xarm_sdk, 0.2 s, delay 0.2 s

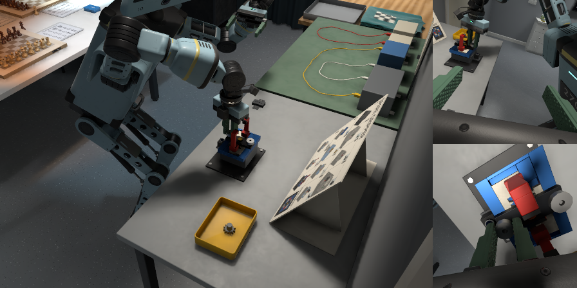R 486 -369 107, 0 -1 -100, 82 -57 0, 22. L 462 67 261, -27 -94 -21, -96 27 4, 110. Base. Camera 610 -1293 870, -13 74 -66, 98 18 0
right.set_servo_cartesian([486.2, -368.7, 107.1, 179.8, 0.3, 55.0])
right.set_gripper_position(172)
left.set_servo_cartesian([462.0, 67.4, 260.9, 169.9, -77.6, -95.6])
left.set_gripper_position(850)
base.move(0.0, 0.0, 0.0)

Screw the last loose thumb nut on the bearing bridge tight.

right.set_servo_cartesian([486.4, -368.7, 106.3, 179.9, 0.2, 101.1])
right.set_gripper_position(288)
left.set_servo_cartesian([462.2, 67.1, 261.1, 169.9, -77.6, -95.5])
base.move(-0.1, 0.1, 0.0)
